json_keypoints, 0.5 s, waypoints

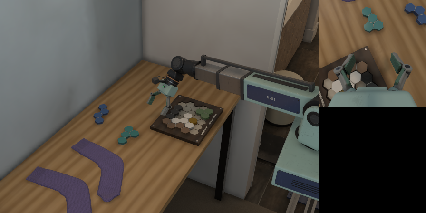R 739 -59 80, 27 55 -79, 90 -44 0, 91. Base. Camera 41 1274 1194, 37 -72 -59, -89 -46 0
{"arm": {"points": [706.4, -124.8, 174.8, 688.8, -34.5, 79.8, 788.9, -83.0, 80.2]}, "base": [0.0, 0.0, 0.000]}

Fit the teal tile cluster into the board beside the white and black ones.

{"arm": {"points": [772.0, -25.2, 157.6, 743.5, 63.5, 62.8, 850.8, 25.1, 63.2]}}
